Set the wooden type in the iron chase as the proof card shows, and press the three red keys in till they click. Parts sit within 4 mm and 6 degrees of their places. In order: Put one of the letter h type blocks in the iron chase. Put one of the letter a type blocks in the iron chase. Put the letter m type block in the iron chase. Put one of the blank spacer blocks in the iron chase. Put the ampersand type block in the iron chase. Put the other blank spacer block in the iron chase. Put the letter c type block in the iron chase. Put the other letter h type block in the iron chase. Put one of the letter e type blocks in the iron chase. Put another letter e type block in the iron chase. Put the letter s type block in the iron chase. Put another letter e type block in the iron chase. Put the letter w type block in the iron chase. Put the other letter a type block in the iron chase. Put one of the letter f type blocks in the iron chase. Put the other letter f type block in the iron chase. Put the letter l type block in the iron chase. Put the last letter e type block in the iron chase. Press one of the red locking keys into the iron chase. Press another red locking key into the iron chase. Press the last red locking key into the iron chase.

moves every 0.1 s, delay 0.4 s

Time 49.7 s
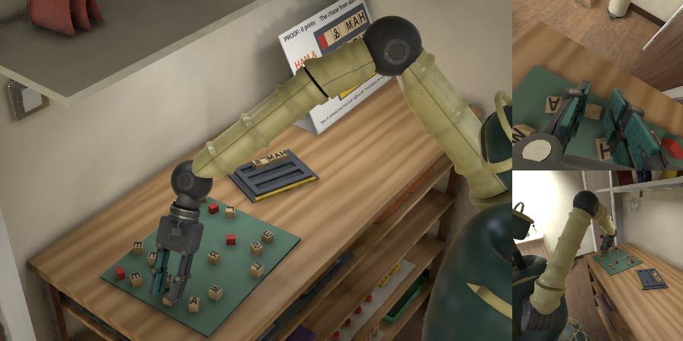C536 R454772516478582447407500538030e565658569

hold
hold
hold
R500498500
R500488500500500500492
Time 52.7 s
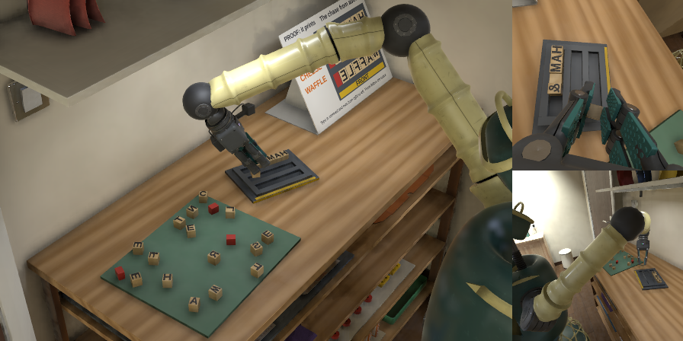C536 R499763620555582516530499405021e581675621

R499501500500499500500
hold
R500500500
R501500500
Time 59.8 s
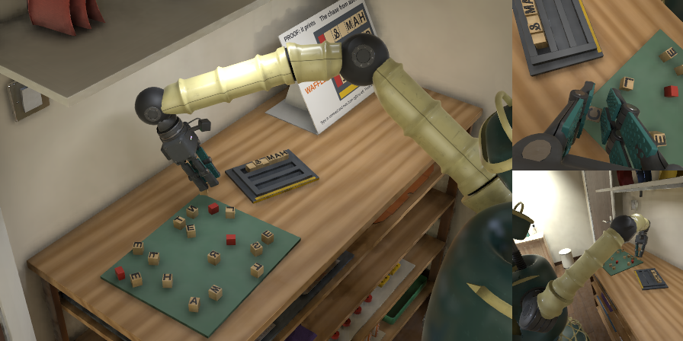C536 R470765602550587496491500400021e558686608

R537495492499541500500
R533497496499543500500e555477520
R528498502499544500500e556479519
R525499507499545500500e556479514
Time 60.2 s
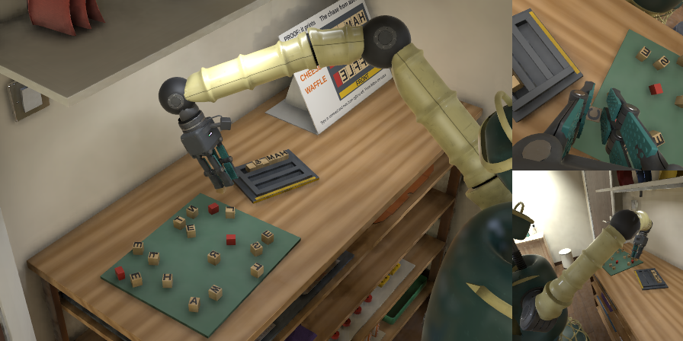C536 R482762598544587478455500411021e570679615

R522498514499544500500e555480509
R520499519500544500500e554481505
R520500527500544500500
R520500534500543500500
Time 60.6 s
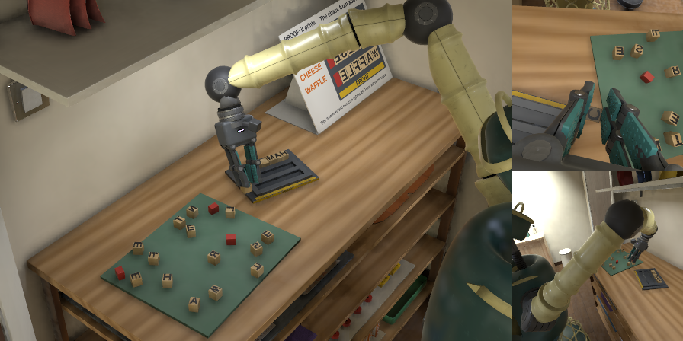C536 R494761597526587458415500448021e592668622

R521501541500543500500
R523503545501543500500
R525505548501540500500e537482485
R525506548501536500500e529485485
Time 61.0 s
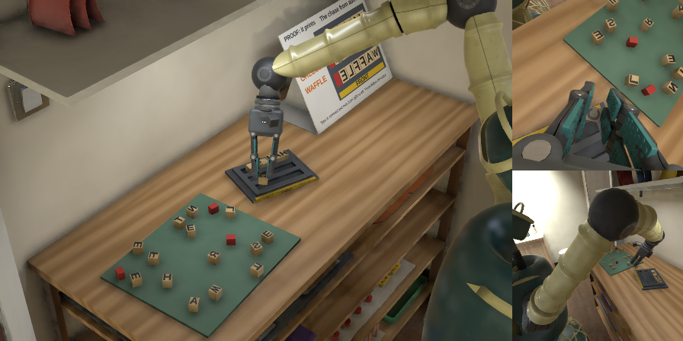C536 R505761608490586450402500519021e615660625

R520506537500527499500e518489486
R513504523501516499500
R506502510501507499500
hold
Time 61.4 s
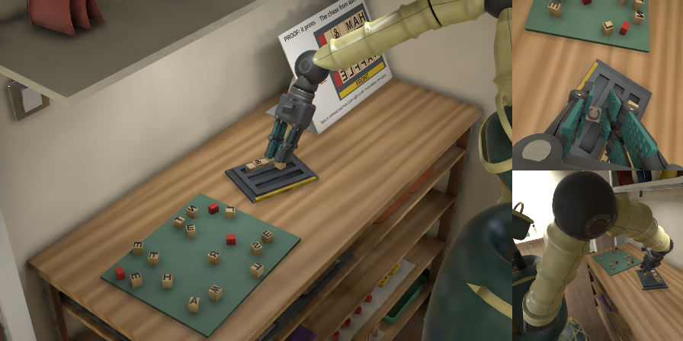C536 R515763628463586465431500573021e634652621

R500500500501500500500
hold
hold
R500507500
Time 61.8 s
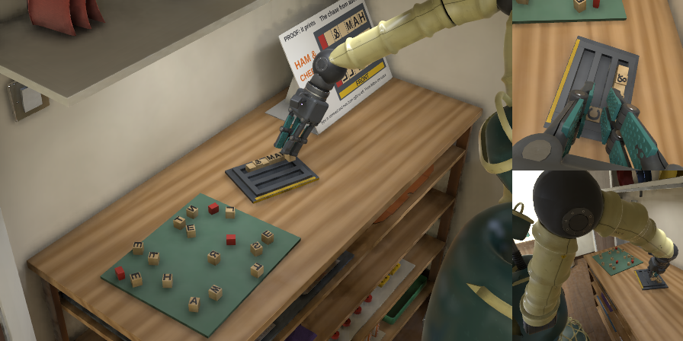C536 R520764636457586473448501586021e640649617

R499513500
R499515500
R500513500
R502509500
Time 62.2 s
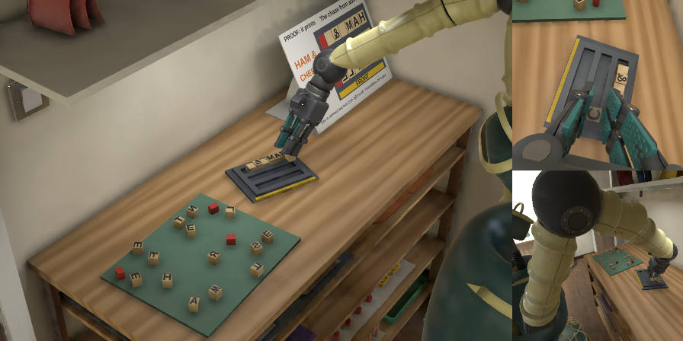C536 R520765636457586474448500586021e640649616

R503507502
hold
hold
hold
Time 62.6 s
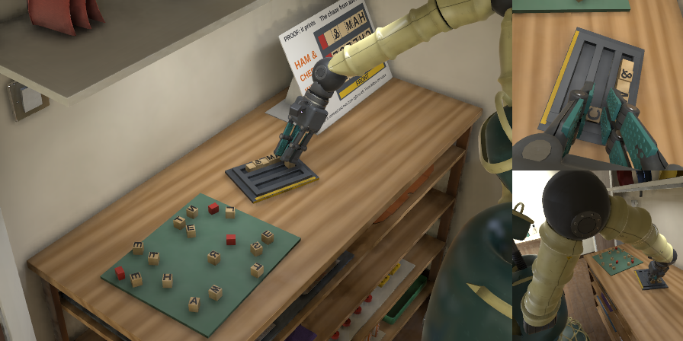C536 R520771637457586474448500586021e638651619

R501502500500500500510
R501502500500500500505
R500498500
R499487499
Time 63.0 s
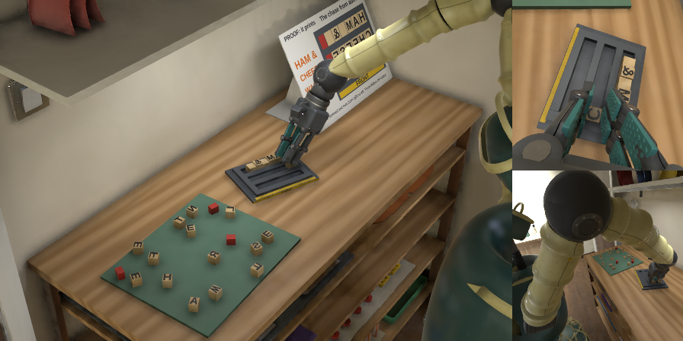C536 R520772637457586474448500586021e638651620

R499479498
R498482494500498500500
R495490487500495500500
R489494476500490500500e494501501
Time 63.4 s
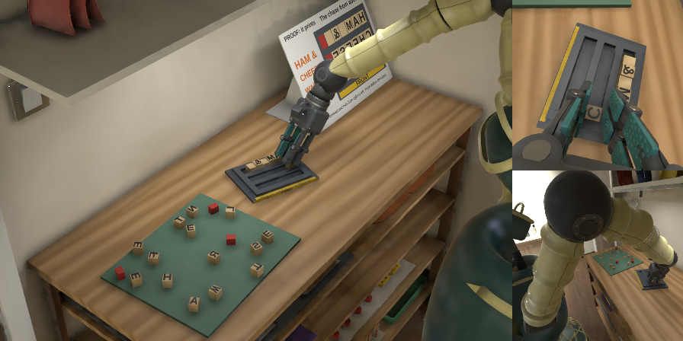C536 R520772637457586474448500586026e638651620

R484494463500485500500e489503503
R480495450500479500500e481504504
R476495439500473500500e474505504
R475496434500470500500e468507503
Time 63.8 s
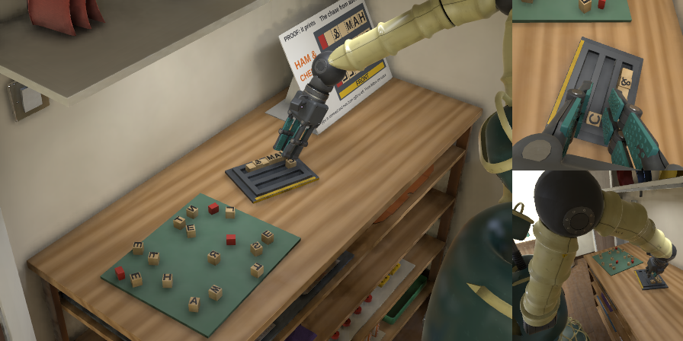C536 R519765633458586472444500583026e639649617

R476497432500468500500e463509502
R477497434499468500500e459511501
R478498437499467500500e455512499
R479499441499467500500e453513497
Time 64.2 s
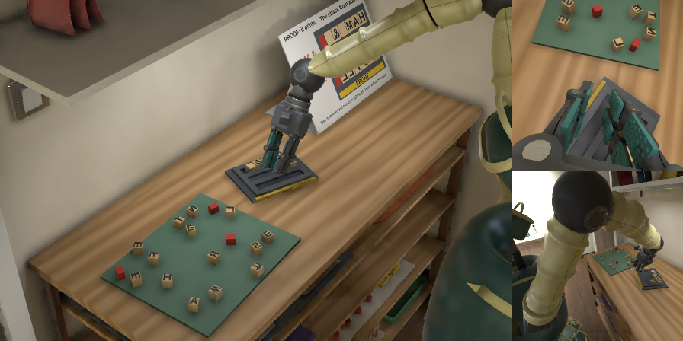C536 R510763610470587460419500559026e631650617

R479500444499467500500e451514494
R480500449499467500500e450515490
R479500452499467500500e449516486
R478500457499468500500e450518484
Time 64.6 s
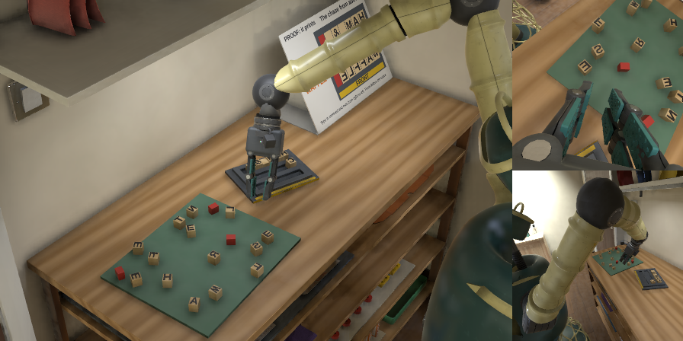C536 R500762583493587451401500515026e613654616

R477501461500468500500e450519481
R475501465500468500500
R473500467500468500500
R471501470499468500500
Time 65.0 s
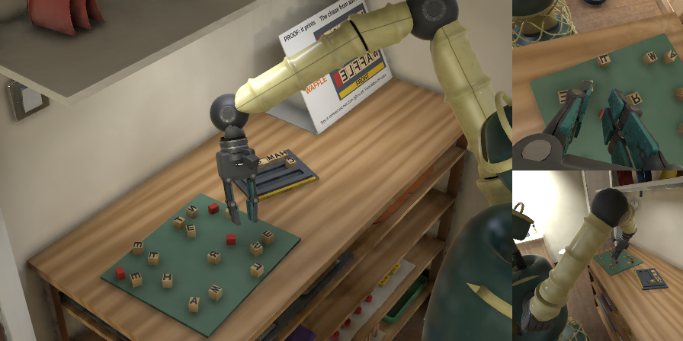C536 R491761561517587453406500466026e592660611

R468502472499468500500
R464504475500468500500
R461505477501468501500e453533460
R460506480500470501500
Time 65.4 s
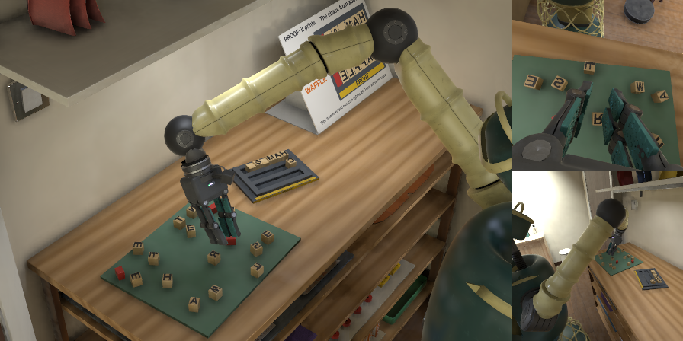C536 R480761546537587467433500426026e570668600

R462506483500473500500
R471506488501480500500
R481505492501488501500
R491502497500494501500
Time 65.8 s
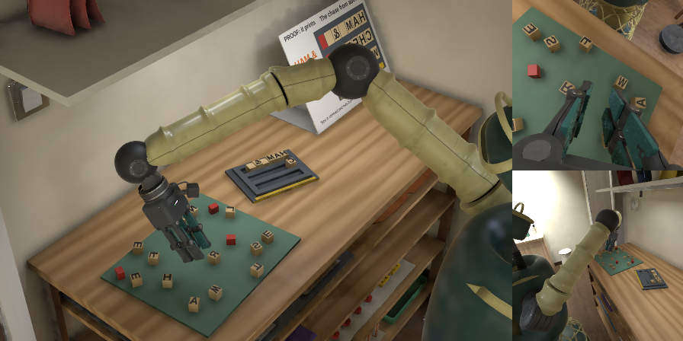C536 R465763535548587487475500403026e549681584

hold
hold
hold
hold
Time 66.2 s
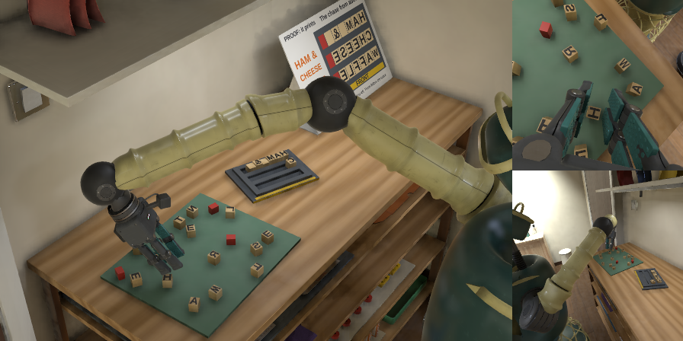C536 R453765531550586500501500400026e537692570

R500500501
R500500502
hold
hold
hold
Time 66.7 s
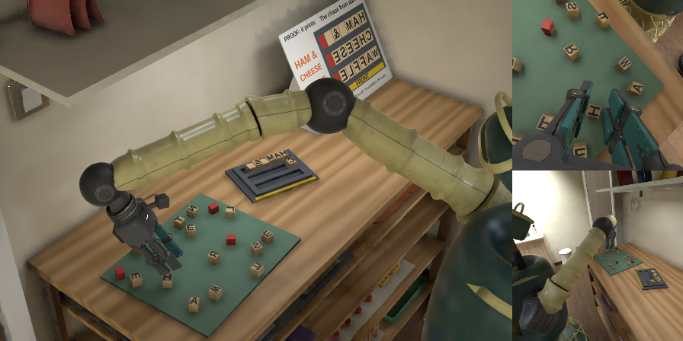C536 R453765530550587501502500400026e536693569

R500505498500501500504
R501511497
R501514497
R500513499
R500510500
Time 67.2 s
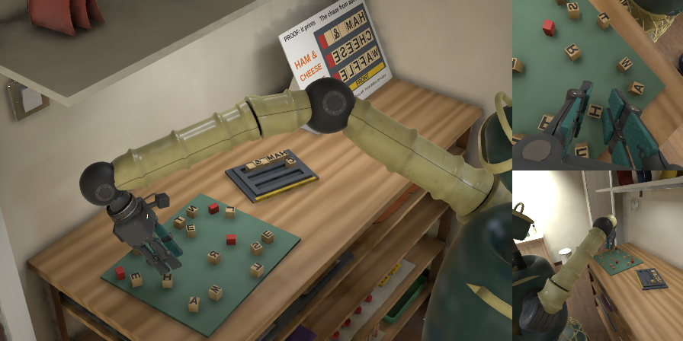C536 R453765531550587501502500400026e536692570

R500508500
hold
hold
hold
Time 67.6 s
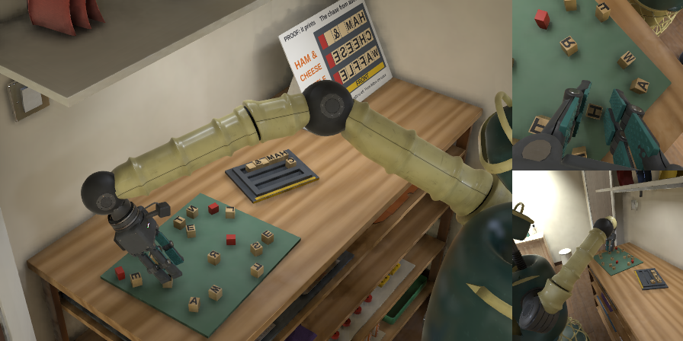C536 R453770530550587500501500400030e535694570

hold
hold
R500499499
hold
hold
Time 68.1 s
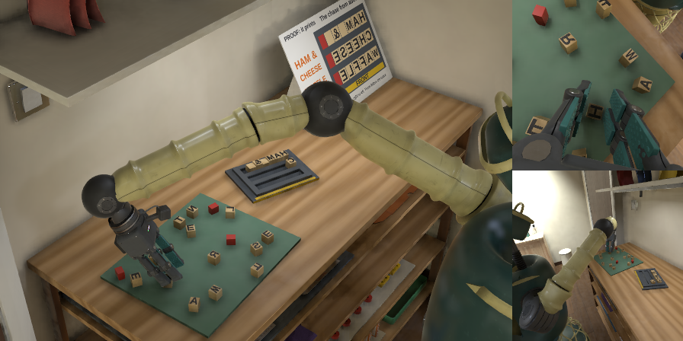C536 R453773530550587500501500400030e535695570

hold
R500500500500500500484
hold
hold
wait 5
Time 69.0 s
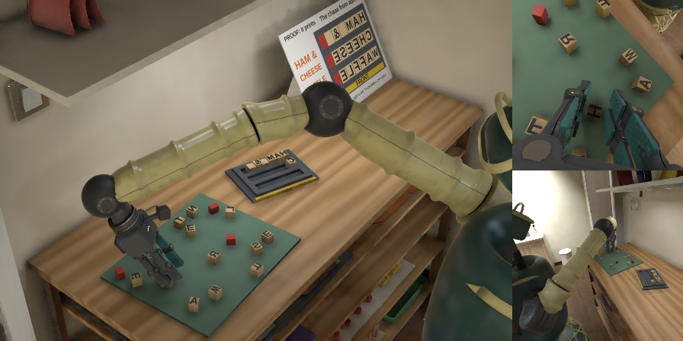C536 R453772530550587500501500400030e535695570

R500494500500500500492e501499502
R500483500e503495501
R502478502e505491501
R506481507501499500500e507490504
R511488516500497500500
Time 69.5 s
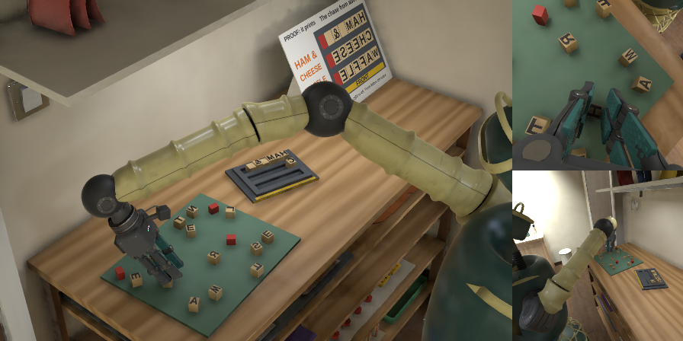C536 R453772530550587500501500400021e535695570

R517492526500496500500
R525493538500495500500
R532494548500493500500e528479539
R536494557500492499500e533480545
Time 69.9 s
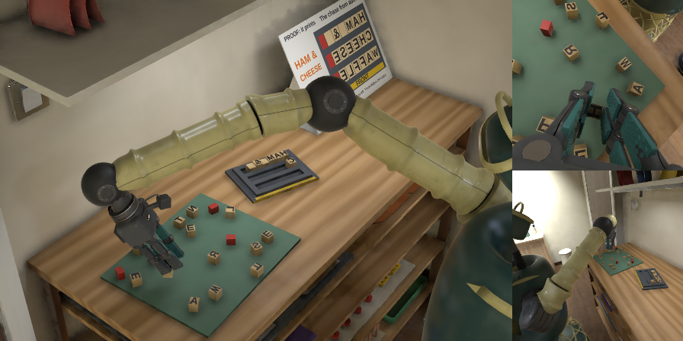C536 R454766531550587500501500400021e537691571

R538496561500491499500e535482545
R539498561500491499500e538484544
R539499562500491500500e540487543
R539499563501491500500e541490542
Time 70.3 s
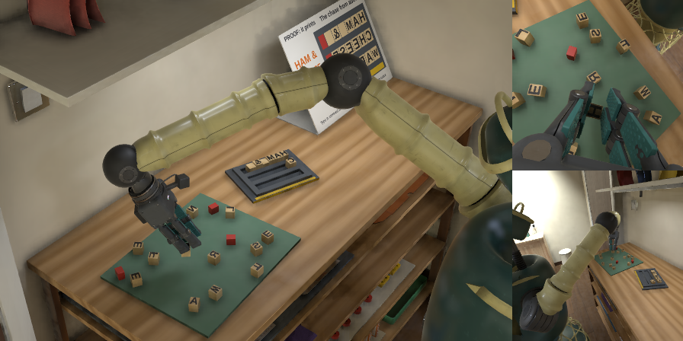C536 R462762544549587504508500400021e547683583

R539499564501491499500e542492540
R538499562500490499500e542495538
R538500563500490499500e543497537
R538501563501491500500e544499536
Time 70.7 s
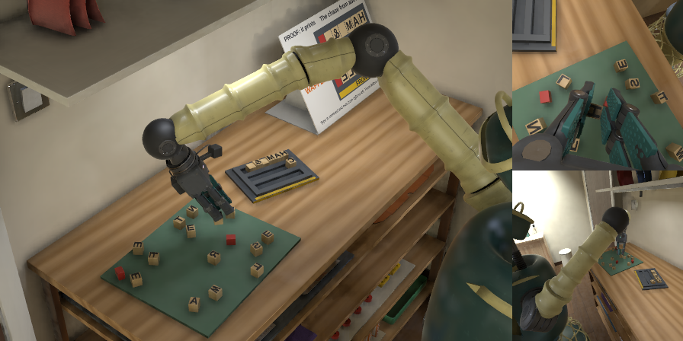C536 R481761573548587511522499403021e563676603

R538502563501491500500e545501534
R536503560501491500500e543504531
R533506557501491499500e540506528
R527507547501493499500e532506522
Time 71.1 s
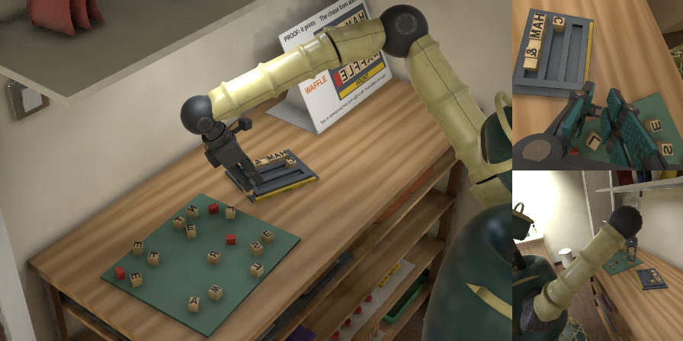C536 R495761597547587516534499406021e582674620

R519505532501495500500e522505514
R510503517e512503507
Re503501502
hold
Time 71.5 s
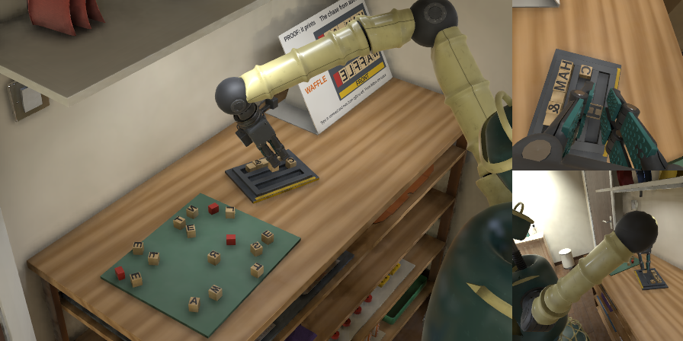C536 R513763627544587523548500412021e601675635

hold
hold
R500506500
R500513500
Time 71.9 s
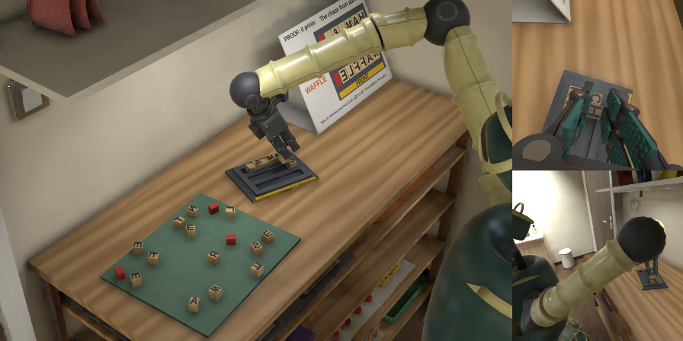C536 R518765636542587526552500414021e607677639

R499515499
R499513499
R501509500
R503507501
